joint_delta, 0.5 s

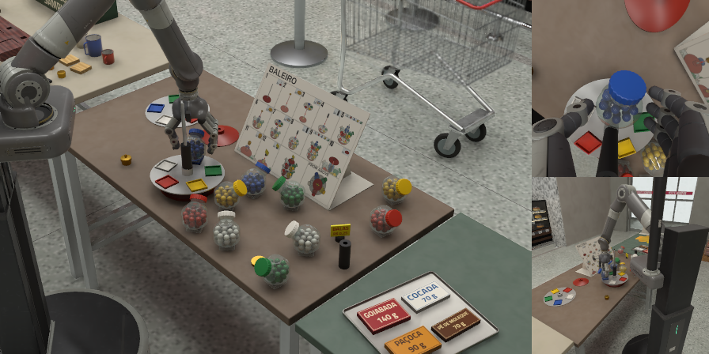R joints -20 44 7 113 -19 26 37, 505 218 107, 2 1 -100, 99 -13 2, 90, tips 0 -58 176, 30 55 178, 0 56 178, -30 56 178. Torso joints 891. Base. Camera 489 -1949 1493, 9 81 -58, 99 -12 -1

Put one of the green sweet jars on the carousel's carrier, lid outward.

R539433514470503607447497t500502500i500500500m500499500r500499500 B500500500
